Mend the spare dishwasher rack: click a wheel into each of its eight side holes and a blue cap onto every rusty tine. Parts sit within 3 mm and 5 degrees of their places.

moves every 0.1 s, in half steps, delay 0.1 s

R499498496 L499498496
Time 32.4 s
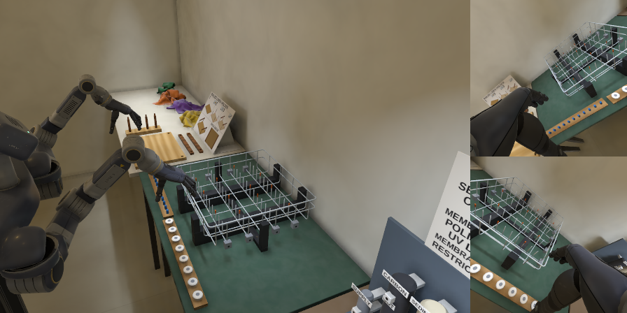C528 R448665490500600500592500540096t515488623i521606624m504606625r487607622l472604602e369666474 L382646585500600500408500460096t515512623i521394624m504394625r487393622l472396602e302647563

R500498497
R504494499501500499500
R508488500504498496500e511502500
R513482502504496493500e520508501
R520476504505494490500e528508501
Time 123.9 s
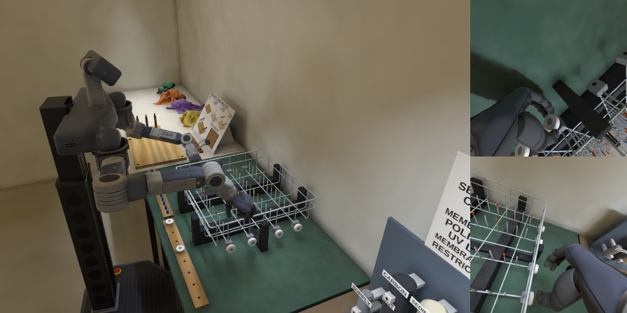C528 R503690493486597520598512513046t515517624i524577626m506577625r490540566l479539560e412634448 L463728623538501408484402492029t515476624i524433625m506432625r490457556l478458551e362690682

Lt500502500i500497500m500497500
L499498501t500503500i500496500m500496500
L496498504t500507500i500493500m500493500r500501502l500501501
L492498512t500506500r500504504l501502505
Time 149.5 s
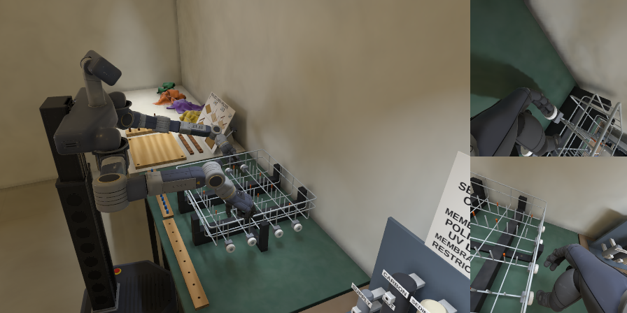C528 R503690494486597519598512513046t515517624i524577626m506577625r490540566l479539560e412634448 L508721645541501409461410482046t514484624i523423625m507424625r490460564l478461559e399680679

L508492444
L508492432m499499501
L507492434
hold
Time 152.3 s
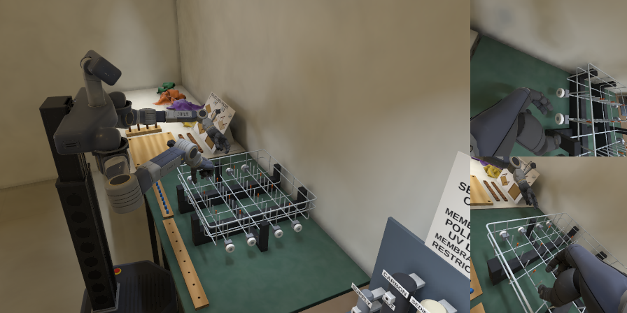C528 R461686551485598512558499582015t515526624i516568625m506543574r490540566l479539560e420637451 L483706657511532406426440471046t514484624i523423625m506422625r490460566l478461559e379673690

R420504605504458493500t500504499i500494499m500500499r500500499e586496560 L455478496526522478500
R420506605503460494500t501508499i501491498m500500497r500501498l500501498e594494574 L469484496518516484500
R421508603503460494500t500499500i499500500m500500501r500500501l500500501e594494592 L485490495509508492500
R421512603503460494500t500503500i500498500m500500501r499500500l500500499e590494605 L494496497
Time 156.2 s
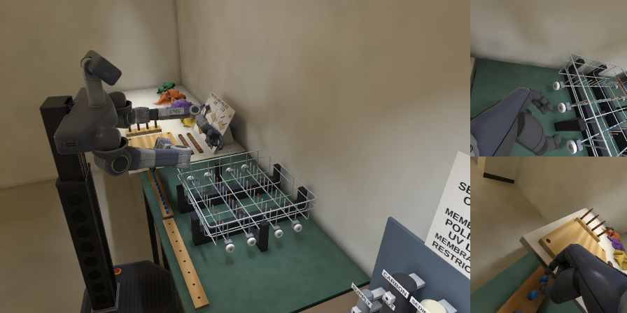C528 R385738655494600506434492575004t515533624i515561625m506543574r490540566l479539560e441670567 L474702657504547412414457474046t514484624i523423625m506422625r490460566l478461559e370672691

Rt500504500i501495500
Rt500505500i500495500
Rt500504499i500497499
Rt501508497i501493497m500500497r500500498l500500498
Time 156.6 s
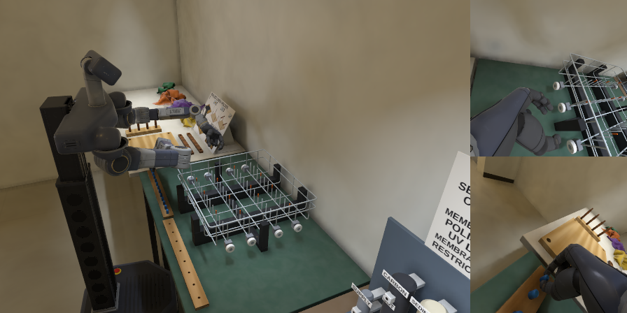C528 R386738655494600506434492575000t515535625i516558626m506543574r490540566l479539560e441671567 L474702657504547412414457474046t514484624i523423625m506422625r490460566l478461559e370672691

R499496499t501510496i502491496r500500497l501500497
R502478496m500500497
R506456495501504501500t501511497i502490497m500500497r500500497l501501497e516470496
R519438491501508501500m500500497r500500497e527456488
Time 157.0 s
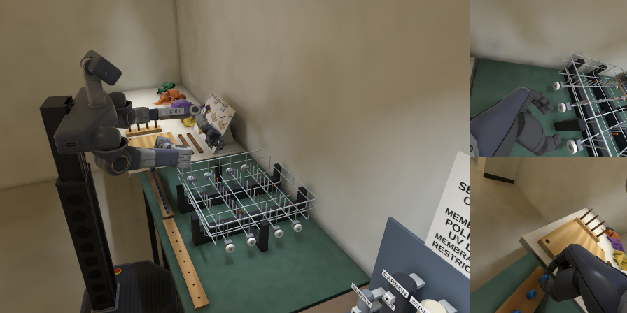C528 R386735655494600506435492575000t515536624i516558625m506543571r491540563l479539557e441670566 L474702657504547412414457474046t514484624i523423625m506422625r490460566l478461559e370672691

R532428484500512500500m500500497l500500498
R550420478499516499500t501510497m500500497r500500497l500500498
R565416472500522500500e544440453
R576416467500526500500m500500497r499501497l500501498e543436446
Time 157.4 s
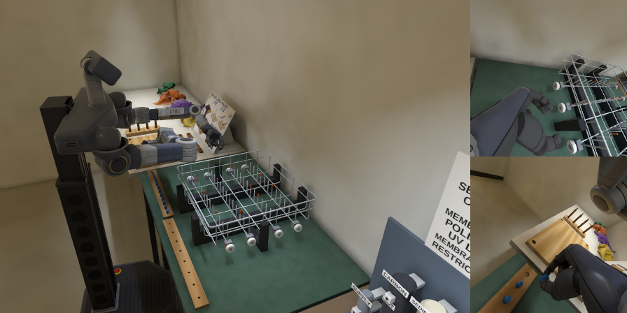C528 R395718652495600507443491582000t515537624i517558626m507544567r491540560l479540554e449659561 L474702657504547412414457474046t514484624i523423625m506422625r490460566l478461559e370672691

R585416465500530500500e540440438 Le504502499
R593422462500532500500m500500497l500501498e535446429
R599430460499534499500e529448426
R603440458500534500500m500501498r500501499l500501499e522456427
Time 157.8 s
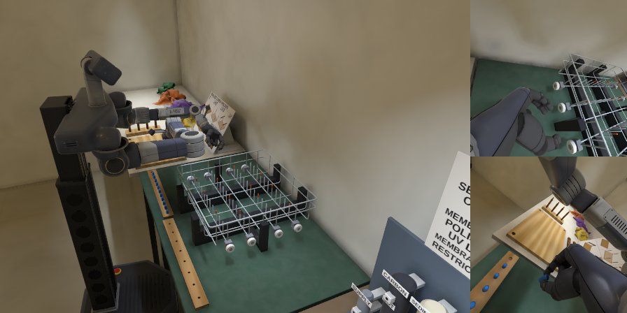C528 R415701644497600508464491593000t515537624i517558626m507544564r490541557l478541552e458645547 L474702657504547412414457474046t514484624i523423625m506422625r490460566l478461559e370672691

R608448457500536500500e518466426
R612458453499536499500e512472428
R615468453499536499500r500502499e507472434
R615478453500538500500e504480436
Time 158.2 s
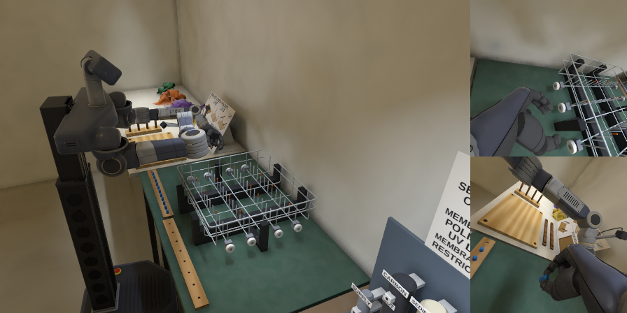C528 R443689633500600509495491599000t515537624i517558626m507545563r490542556l478542551e462635526 L474703657504547412414457474046t514484624i523423625m506422625r490460566l478461559e370672691

R618484453500538500500e502488443
R619490452500538500500e500494450
R619496452500538500500e499496460
R618500453500536500500e498500469
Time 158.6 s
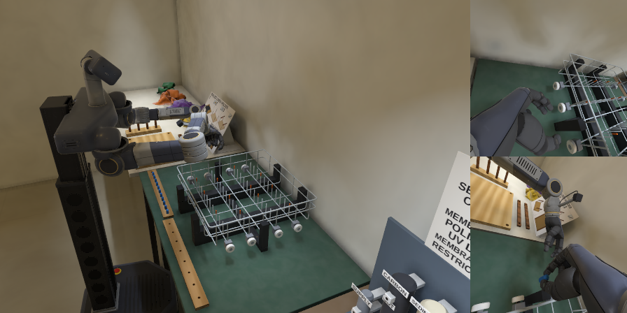C528 R467687623501600509521491597000t515537624i517558626m507545563r490543556l478542551e462633516 L474702657504547412414457474046t514484624i523423625m506422625r490460566l478461559e370672691

R618502453499536499500e498500474
R616506454499536499500e499506482
R613510454501534499500e500508489
R609514456501532499500e502512496
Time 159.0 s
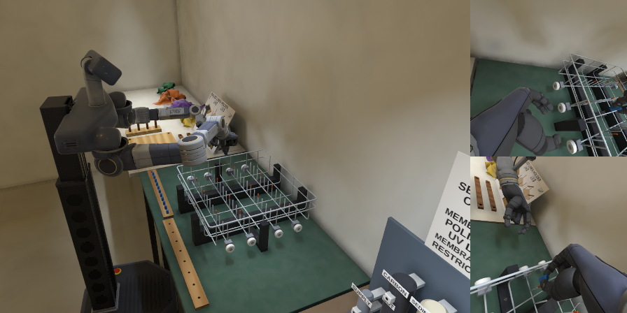C528 R493688613503600508547492588000t515537624i517558626m507545563r490543556l478542551e462633510 L474702657504547412414457474046t514484624i523423625m506422625r490460566l478461559e370672691

R603514458499530499500e503514506
R595520461499526499500t503510497e504520510
R586522466501522499500e504520513
R575524469501520499500
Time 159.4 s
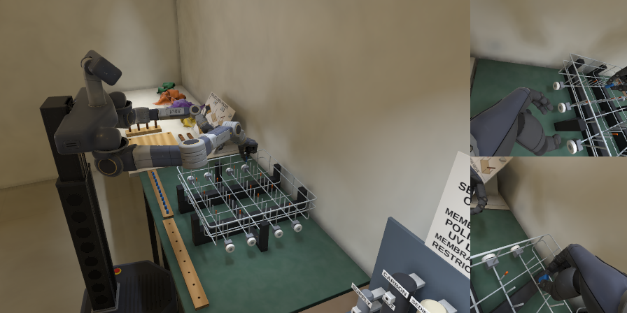C528 R516693604505600507565492576000t516537624i517558626m507545563r490543556l478542551e462636510 L474702657504547412414457474046t514484624i523423625m506422625r490460566l478461559e370672691

R565524472499516499500
R552524476499512499500
R537522481501508499500
R520512489
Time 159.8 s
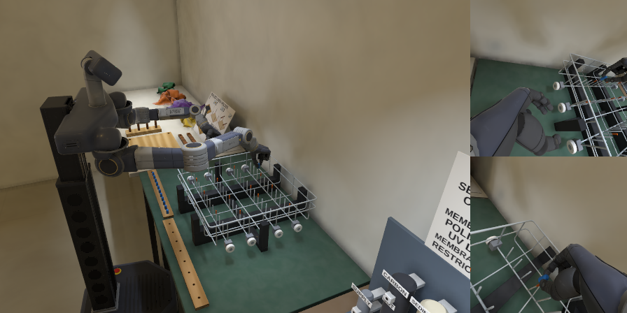C528 R530698599506600506573492568000t517537625i517558626m507545563r490543556l478542551e463641513 L474702657504547412414457474046t514484624i523423625m506422625r490460566l478461559e370672691

hold
Rt500510497
hold
hold
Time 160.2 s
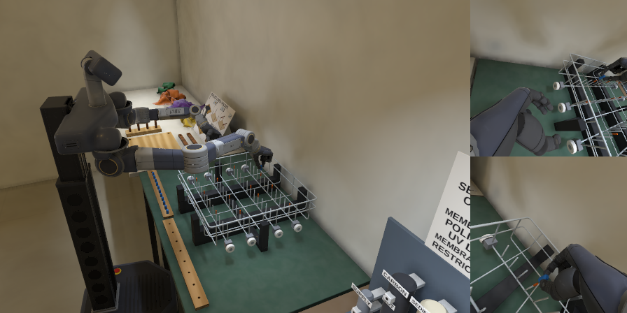C528 R532700598506600506573491568000t516537625i517558626m507545563r490543556l478542551e463643514 L474702657504547412414457474046t514484624i523423625m506422625r490460566l478461559e370672691

hold
R499508496497500500500
R497518494
R497522497497500500500
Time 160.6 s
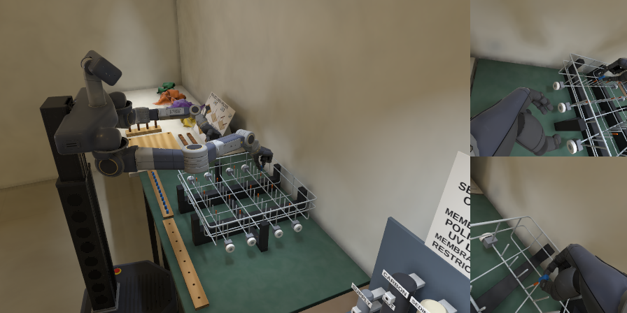C528 R532701598506600505573492568000t516537625i517558626m507545563r490543556l478542551e463643514 L474702657504547412414457474046t514484624i523423625m506422625r490460566l478461559e370672691

R497522497
R497524497
R499526496
R497516497
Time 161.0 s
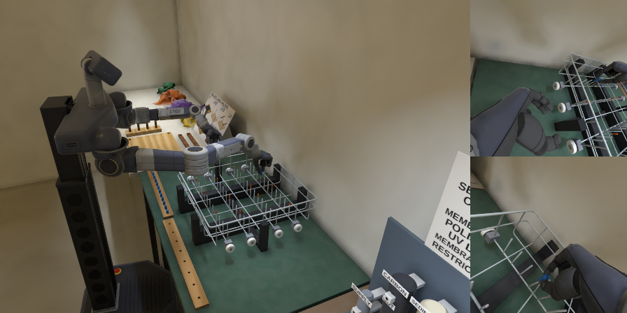C528 R532706598506600504573493568000t516537625i517558626m507545563r490543556l478542551e464646515 L474702657504547412414457474046t514484624i523423625m506422625r490460566l478461559e370672691

R497504497
hold
hold
R499498499t501508498i500492498
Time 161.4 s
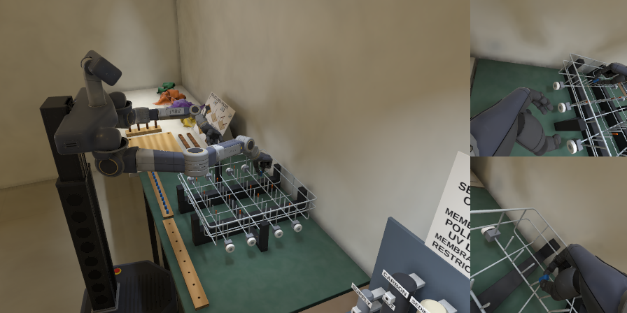C528 R532708598506600504573493568000t516537624i517558626m507545563r490543556l478542551e464647515 L474702657504547412414457474046t514484624i523423625m506422625r490460566l478461559e370672691

R499496499t500503499i500497499e501494504
Rt500499500i500501500
R497494497t500498500i501502500
R496484496498500504500t500497500i500503500
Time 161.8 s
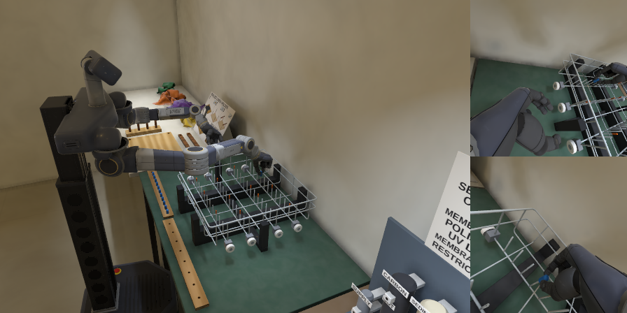C528 R532707598506600504573493568002t515535625i516559626m507545563r490543556l478542551e464646515 L474702657504547412414457474046t514484624i523423625m506422625r490460566l478461559e370672691

R495474494496500507500t500496500i500504500
R488476492496500507500t500496500m500500501r500499501l500500501
R484486485496500507500i499502500m500499505r500497503l501498503
R488496487497500506500m500498507r500498506l500499503
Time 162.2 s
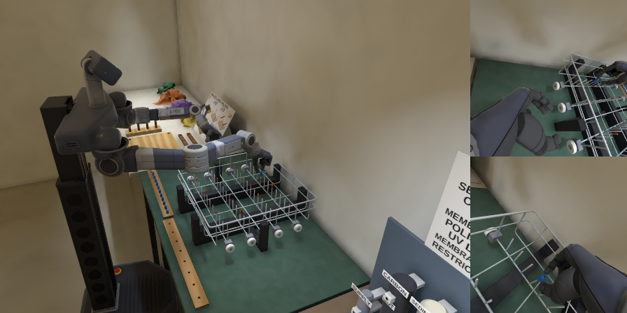C528 R530703597502600501573498568008t515531625i517563626m507545563r490542557l478542552e464644515 L474703657504547412414457474046t514484624i523423625m506422625r490460566l478461559e370672691

R493506493m500499508r500500505l501498505
R496516496r500500503l500499503
R496524493m500501504r500500502
R495536489r500500502l500500502
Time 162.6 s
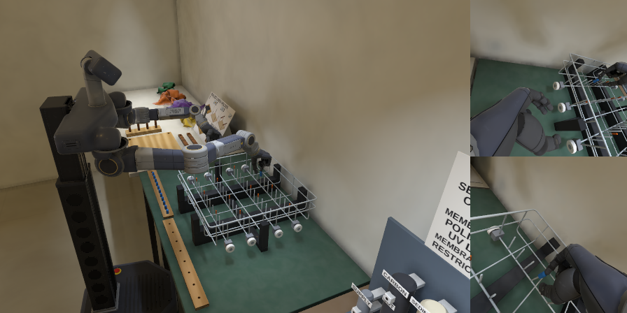C528 R529704596501600501573499568008t515530625i516562625m507543572r490541562l478539556e463644514 L474702657504547412414457474046t514484624i523423625m506422625r490460566l478461559e370672691

R498544486i499501500r500500502
R498546486r500500502
Ri499502501l501500501
Rr500499501
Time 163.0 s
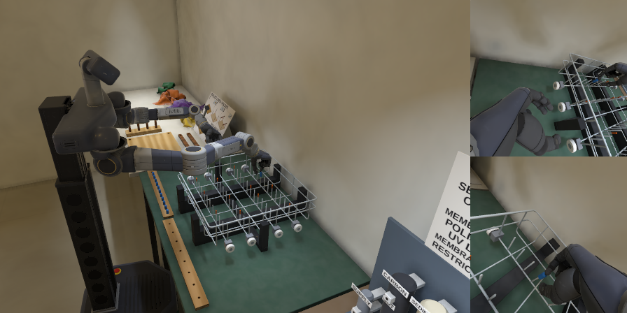C528 R529704596503600503573496568007t515530625i516561624m507544573r490541564l478539558e463646514 L473702657504547412413457474046t514484624i523423625m506422625r490460566l478461559e370672691

Ri499504502 L503498497
R495538486t500499500i499506502
R495518491i499507502r500500501l500500501e501494510 Le500500500
R493496496m499500501
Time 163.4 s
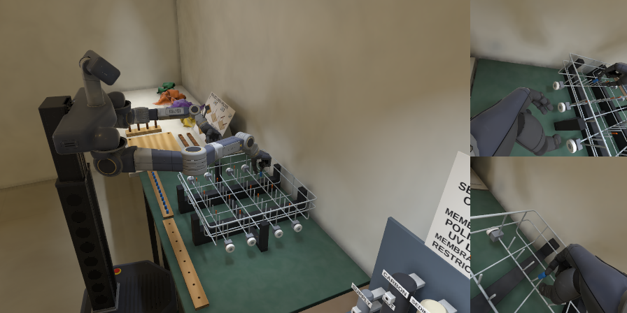C528 R529704596502600503573496568008t515530625i515563625m507544573r490540565l479539559e463646513 L473702657504547412413457474046t514484624i523423625m506422625r490460566l478461559e370672691

R481480504496498504500i499505502
R466468510499496501500
R449460515499492499500i500498500
R437458518500490500500i500497499
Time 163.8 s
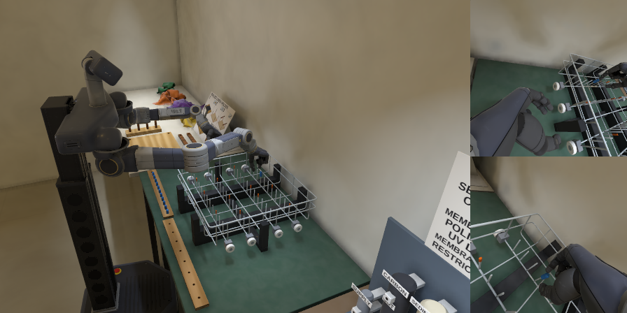C528 R524700597500600500572500570012t515529625i515568627m506544574r490540566l479539560e463641513 L474702657504547412414457474046t514484624i523423625m506422625r490460566l478461559e370672691

R426462523500486500500i500497499e495470489
R418468527501482501500e495470491
R408472531501480501500e495476491
R400474533503478500500e496480496
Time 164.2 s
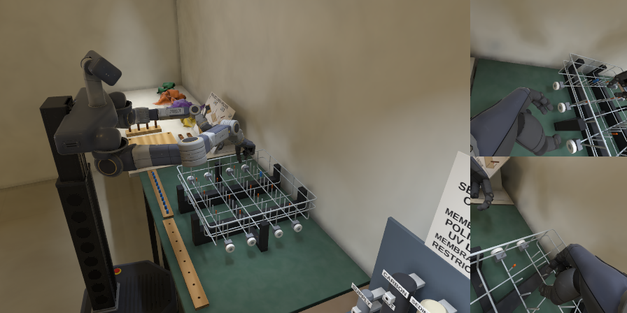C528 R505691604500600501561499579010t515529625i515565626m506544574r490540566l479539560e462633509 L474702657504547412414457474046t514484624i523423625m506422625r490460566l478461559e370672691

R391478536503474500500e497484500
R384484537503472500500e498488507
R381488540503472500500e500490514
R381492540501470501500e501494521
